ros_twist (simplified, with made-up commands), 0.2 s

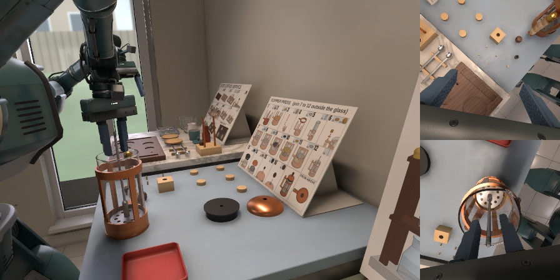R 279 -29 208, 1 0 -100, -86 -51 0, 30. L 324 342 310, 21 -36 -91, -86 -50 0, 98. Base. Camera 326 -680 367, 26 93 -24, 96 -29 -6

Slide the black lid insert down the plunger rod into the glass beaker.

right_twist: {linear: {x: 0.000, y: 0.000, z: 0.096}, angular: {x: 0.00, y: 0.00, z: 0.00}}
right_gripper: {position: 0.030}
left_twist: {linear: {x: 0.000, y: 0.000, z: 0.000}, angular: {x: 0.00, y: 0.00, z: 0.00}}
left_gripper: {position: 0.098}
cmd_vel: {linear: {x: 0.000, y: 0.000}, angular: {z: 0.00}}
